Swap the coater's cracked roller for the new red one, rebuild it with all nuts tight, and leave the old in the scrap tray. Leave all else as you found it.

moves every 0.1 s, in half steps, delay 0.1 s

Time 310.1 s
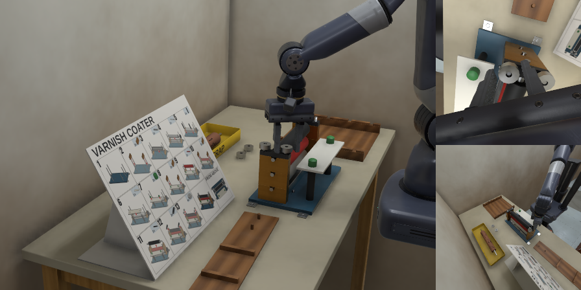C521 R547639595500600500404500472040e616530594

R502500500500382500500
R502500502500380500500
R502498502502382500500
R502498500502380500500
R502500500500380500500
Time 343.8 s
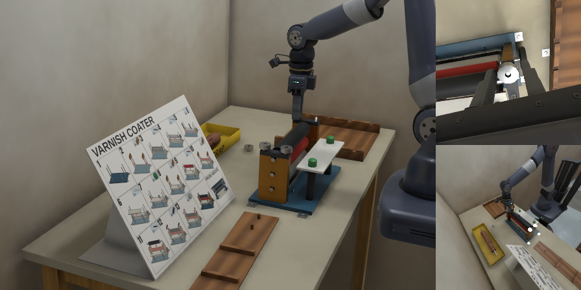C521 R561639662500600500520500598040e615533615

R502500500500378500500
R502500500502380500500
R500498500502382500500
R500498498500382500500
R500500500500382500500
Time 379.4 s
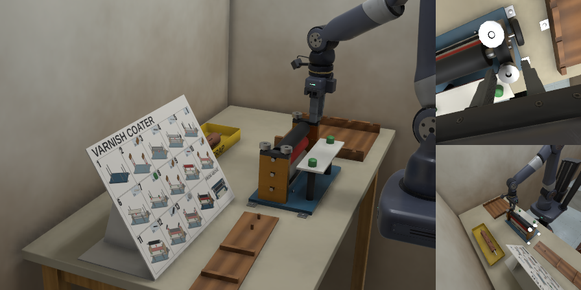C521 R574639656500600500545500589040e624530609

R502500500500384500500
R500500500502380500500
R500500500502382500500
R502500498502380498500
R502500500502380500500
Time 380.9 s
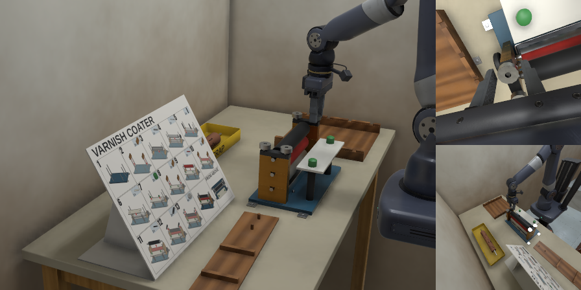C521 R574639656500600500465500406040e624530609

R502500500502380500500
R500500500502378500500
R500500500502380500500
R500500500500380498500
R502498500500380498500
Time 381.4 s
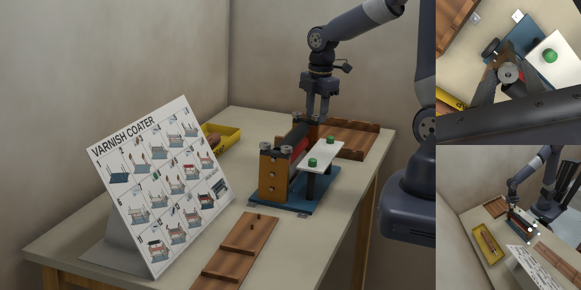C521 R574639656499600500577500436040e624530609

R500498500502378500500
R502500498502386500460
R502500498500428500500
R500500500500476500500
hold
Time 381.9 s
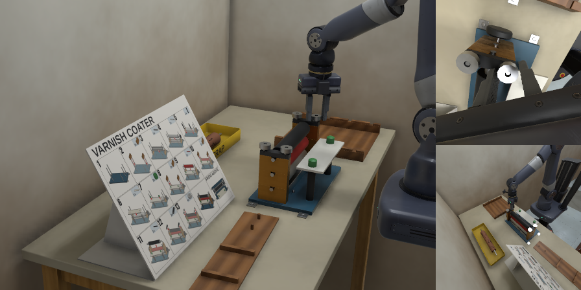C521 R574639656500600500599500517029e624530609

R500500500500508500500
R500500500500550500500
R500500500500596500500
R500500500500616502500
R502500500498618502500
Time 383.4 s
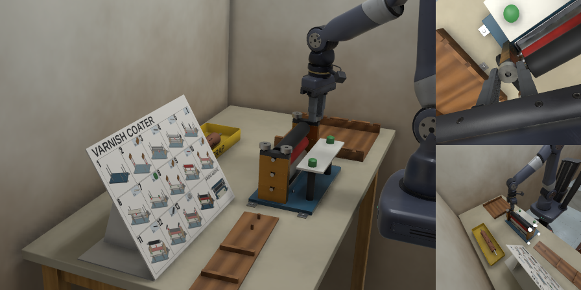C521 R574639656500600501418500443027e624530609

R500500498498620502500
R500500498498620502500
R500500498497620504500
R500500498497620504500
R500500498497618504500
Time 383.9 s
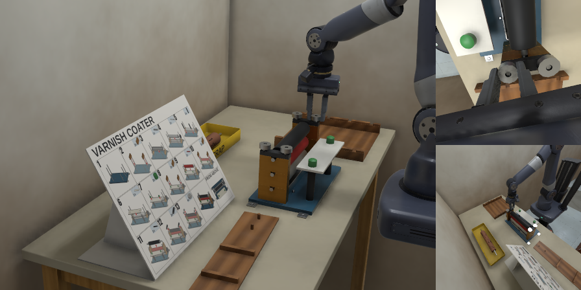C521 R574639656501600500413500550027e624530609

R500500498498620502500
R500500498500620502500
R500500498500620502500
R500500498500620502500
R498500498500614502500
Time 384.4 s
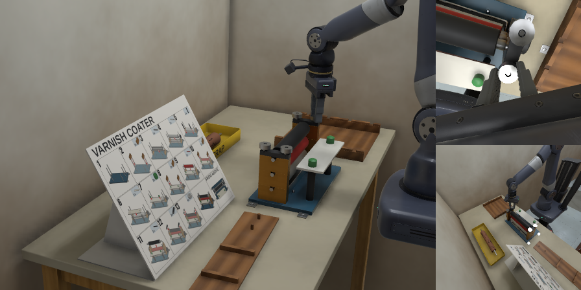C521 R574639656500600500495500600027e624530609

R500500500500572502500
R500500500500526502500
hold
hold
R500500500500500502513
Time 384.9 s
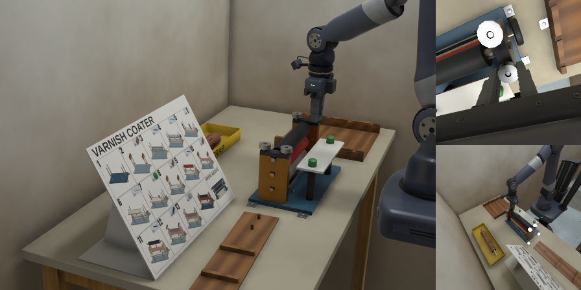C521 R574639656500600500548500588027e624530609

hold
hold
R500498500
R500498500500492500500
R500500500500450500500
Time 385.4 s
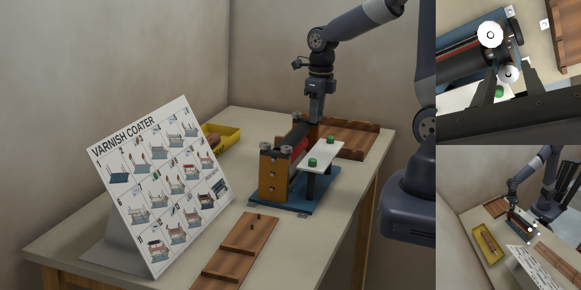C521 R574639656500600500548500588040e624530609

R500500500500408500500
R502500500500388500500
R502500500502384500500
R500500500502382500500
R500498500502382500500
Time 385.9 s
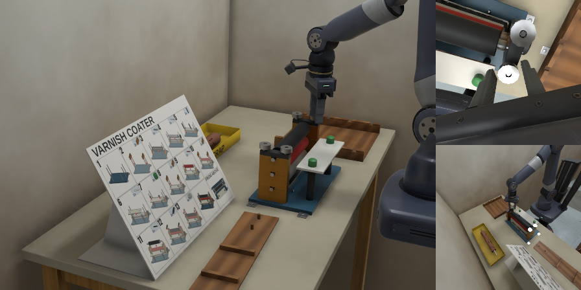C521 R574639656500600500472500596040e624530609

R500498500500382500500
R502500500500384498500
R502500500502382498500
R500500498502384500500
R500498498500384500500
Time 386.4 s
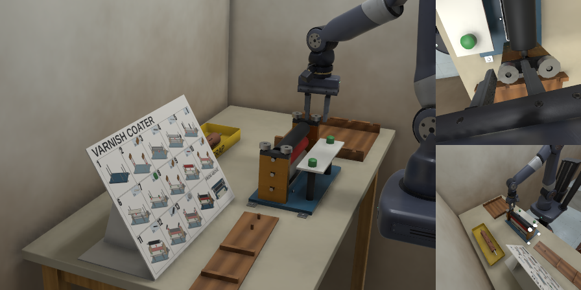C521 R574639656500600500402500518040e624530609

R500500500500384500500
R502500502500386500500
R502500500502386500500
R500498500502382500500
R500498500502382500500
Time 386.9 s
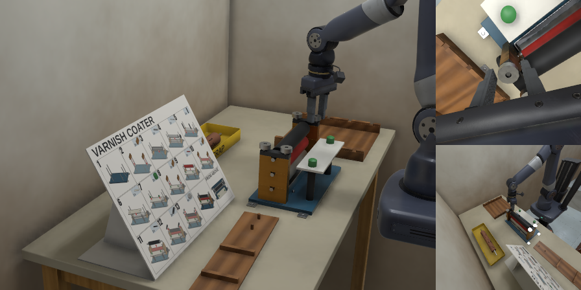C521 R574639656500600500437500422040e624530609

R502500500500382500500
R502500500500392498460
R500500500502432500500
hold
R502500498500496500500
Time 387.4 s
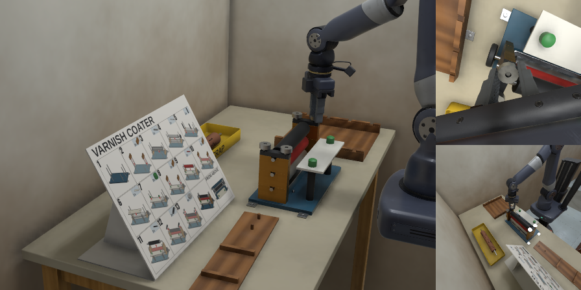C521 R574639656500600500527500404028e624530609

R502500498500508500500
R502500498500548500500
R502500498498588500500
R502500498498606500500
R502500498498612500500
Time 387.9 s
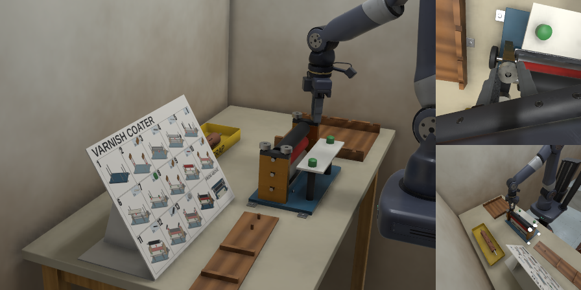C521 R574639656500600500496500400027e624530609

R502500498498614500500
R500500498498612502500
R500500498498614502500
R500500498498612502500
R500500498497612504500
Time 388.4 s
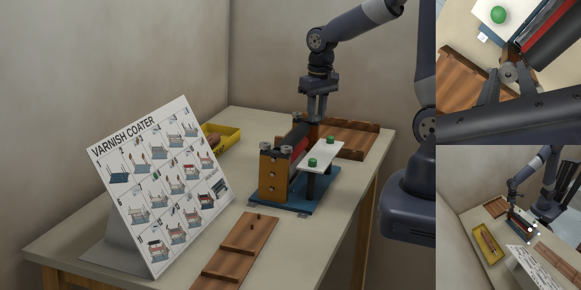C521 R574639656501600501407501463027e624530609

R500500498497612504500
R500500498497614504500
R500500498497614504500
R500500498497614504500
R500500498500612502500
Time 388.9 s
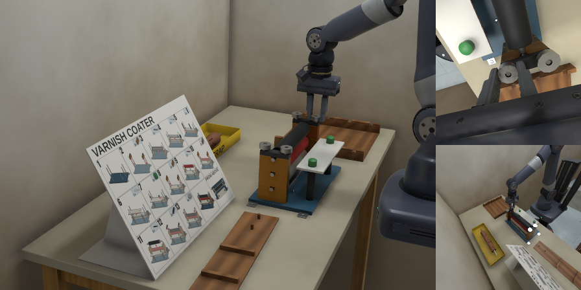C521 R574639656500600500421500561027e624530609

R500500498500614502500
R500500498500612502500
R500500498500612502500
R500500498498606502500
R500500498498570502500
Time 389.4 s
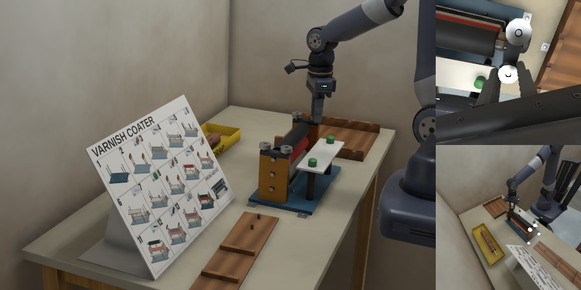C521 R574639656500600500511500599027e624530609

hold
hold
hold
R500500498500504500518
hold
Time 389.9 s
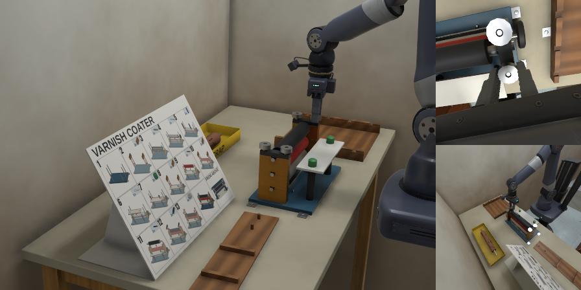C521 R574639656500600500530500595028e624530609

hold
hold
hold
hold
R502488500
R502468500
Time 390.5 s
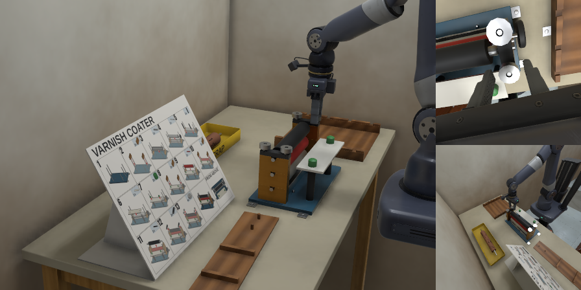C521 R574639656500600500532500595046e624530609

R504440499500500500540
R511412496500500500540
R529400487500500500540
R553398477500500500534
R571414469
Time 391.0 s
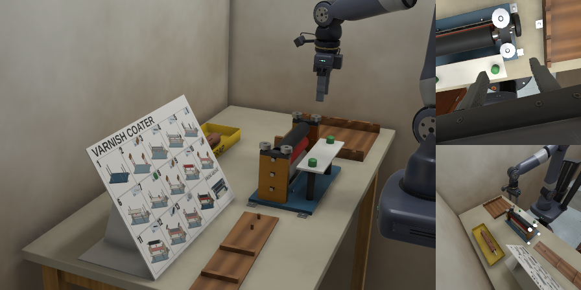C521 R580616653499600500532500595073e637527597

R582438464
R577458468
R560472475
R535484484
hold
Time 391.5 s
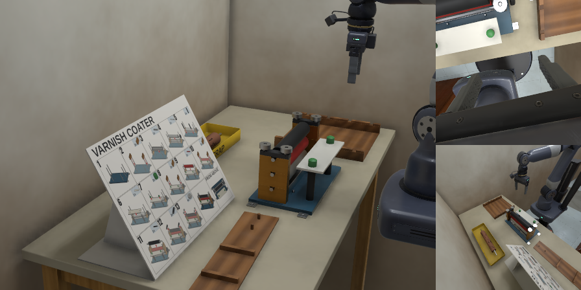C521 R597605645499600500532500595089e650529581

hold
hold
R500500500
hold
hold
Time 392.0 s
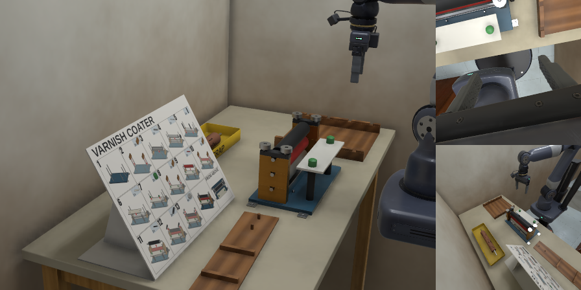C521 R597605645500600500532500595089e651529581

hold
hold
hold
hold
hold
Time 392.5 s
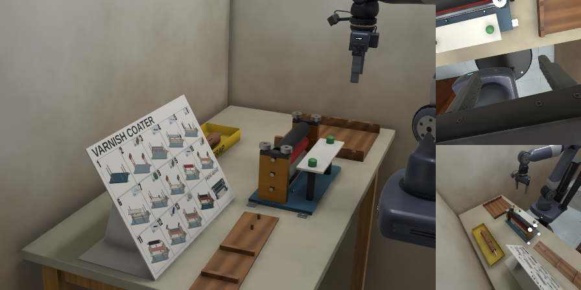C521 R597605645500600500532500595089e651529581

done
